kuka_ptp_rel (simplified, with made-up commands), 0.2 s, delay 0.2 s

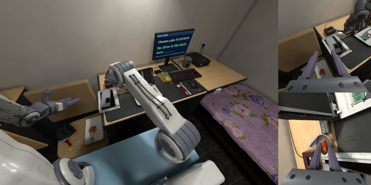R joints -18 69 65 -43 35 -17, 907 -81 85, 41 -28 -87, -83 29 -48, 19. L joints 28 25 137 112 43 21, 712 244 252, 71 -33 -62, -42 -91 0, 45. Torso joints 737. Camera 234 -27 726, 62 -23 -75, -34 -94 0

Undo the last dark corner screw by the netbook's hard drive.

R: PTP_REL {A1 -0.07, A2 -0.96, A3 0.43, A4 0.73, A5 0.49, A6 -0.75}
R: GRIP(0.0)
